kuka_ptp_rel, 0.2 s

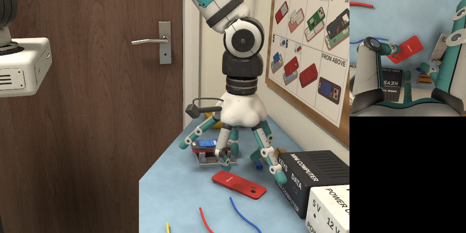R joints 26 44 96 0 40 -65, 563 -249 57, 0 0 -100, 78 62 0, 62, tips 0 -39 141, 113 -37 129, 23 32 141, -23 32 141, -112 -36 130. Torso joints 703. Camera 301 -857 400, 20 91 -35, 98 -21 -1

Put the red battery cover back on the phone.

PTP_REL {A1 0.37, A2 2.06, A3 -0.83, A4 0.57, A5 -0.96, A6 -0.51}
GRIP(61.8)
